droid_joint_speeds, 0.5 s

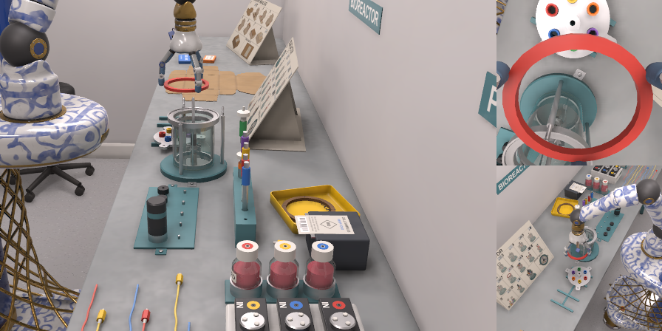R joints -62 26 -28 108 16 49 19, 398 277 212, 1 0 -100, 99 12 1, 125, tips 0 -72 147, 60 34 147, -61 35 147. Torso joints 578. Base. Camera 705 -1297 668, -7 91 -41, 100 9 3

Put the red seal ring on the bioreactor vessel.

[0.41, -0.22, -0.11, 0.11, -0.09, 0.10, -0.47, 0.22, 0.000, 0.000, 0.000, 0.000, 0.000, 0.000, 0.000, 0.000, 0.000, 0.000, 0.000, 0.000, 0.000]
